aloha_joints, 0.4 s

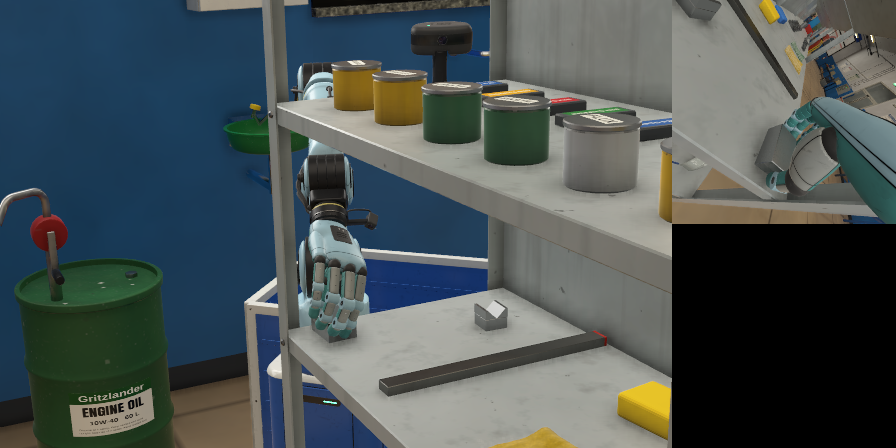R joints -22 -58 70 96 1 24 -30, 687 176 24, 34 -18 -92, 69 71 12, 64, tips 16 14 148, 26 95 149, 5 97 149, -15 89 145, -33 91 130. Camera 2087 747 625, -89 -35 -28, -36 93 -3
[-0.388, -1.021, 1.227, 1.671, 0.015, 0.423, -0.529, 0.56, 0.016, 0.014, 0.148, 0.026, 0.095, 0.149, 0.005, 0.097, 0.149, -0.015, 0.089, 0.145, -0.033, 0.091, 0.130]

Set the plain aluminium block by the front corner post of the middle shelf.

[-0.390, -1.018, 1.231, 1.675, 0.001, 0.416, -0.515, 0.60, 0.016, 0.012, 0.148, 0.026, 0.097, 0.149, 0.005, 0.099, 0.149, -0.015, 0.091, 0.145, -0.033, 0.093, 0.130]
